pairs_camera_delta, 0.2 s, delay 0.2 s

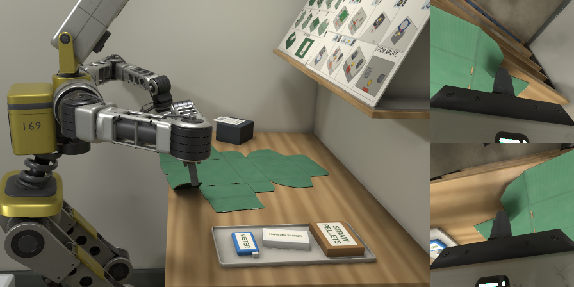R -60 107 1336, 13 92 36, -14 -34 93, 0. L -162 -6 1670, 13 93 35, -43 -27 86, 0. Base. Camera 1356, 3 -95 -31

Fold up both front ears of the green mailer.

R: position x=+6 y=+21 z=-10 rotation rx=+6.8 ry=-0.4 rz=+1.8 | L: position x=-4 y=+11 z=+21 rotation rx=-6.7 ry=+0.5 rz=-1.9 | base forward=+0 left=+0 turn_left=+0.0
